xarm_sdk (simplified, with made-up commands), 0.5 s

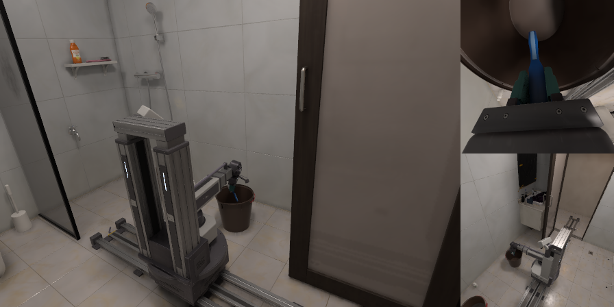R 567 64 300, -5 17 -98, -94 -34 -1, 27. Base. Camera -798 -859 1228, 77 52 -37, 54 -84 -5
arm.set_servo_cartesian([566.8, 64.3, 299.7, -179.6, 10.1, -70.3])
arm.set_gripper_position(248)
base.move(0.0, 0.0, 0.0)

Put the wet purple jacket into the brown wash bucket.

arm.set_gripper_position(745)
